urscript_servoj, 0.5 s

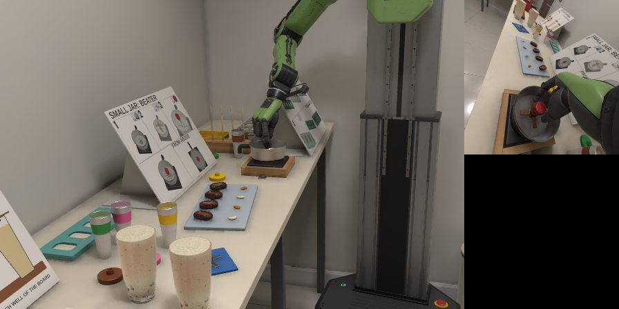R joints -41 43 119 -47 59, 282 -349 93, 0 0 -100, 93 -36 0, 5, tips -2 33 124, 32 61 125, 6 44 70, -10 41 62. Torso joints 904. Base. Camera 1714 226 510, -86 -42 -28, -43 90 -5
servoj([-0.7224, 0.7509, 2.0726, -0.8184, 1.0218])
rq_move(243)
set_thumb([-0.002, 0.033, 0.124])
set_index([0.032, 0.061, 0.125])
set_middle([0.006, 0.044, 0.070])
set_ring([-0.010, 0.041, 0.062])
set_torso([0.904])
set_base([0.000, 0.000, 0.0000])

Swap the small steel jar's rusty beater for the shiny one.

servoj([-0.7222, 0.7509, 2.0726, -0.8171, 1.0220])
rq_move(220)
set_thumb([0.017, 0.030, 0.123])
set_index([0.015, 0.066, 0.124])
set_middle([0.006, 0.044, 0.071])
set_ring([-0.010, 0.041, 0.061])
